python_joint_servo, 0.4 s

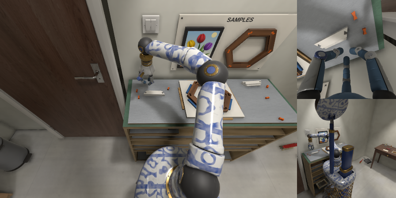R joints 19 58 71 76 -59 80 17, 602 155 100, 9 -3 -100, 84 55 6, 19, tips 0 -18 147, 15 9 147, -15 9 147. Torso joints 504. Base. Head 0 52. Camera 16 151 662, 62 0 -78, 0 -100 0
arm.servo_j([0.334, 1.009, 1.245, 1.333, -1.031, 1.396, 0.296])
arm.gripper.move(0.019)
arm.move_thumb(0.000, -0.018, 0.147)
arm.move_index(0.015, 0.009, 0.147)
arm.move_middle(-0.015, 0.009, 0.147)
torso.move(0.504)
base.move(0.000, 0.000, 0.000)
head.move(-0.001, 0.900)

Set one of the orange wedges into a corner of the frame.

arm.servo_j([0.125, 1.152, 1.237, 1.105, -1.046, 1.483, -0.071])
head.move(-0.003, 0.900)
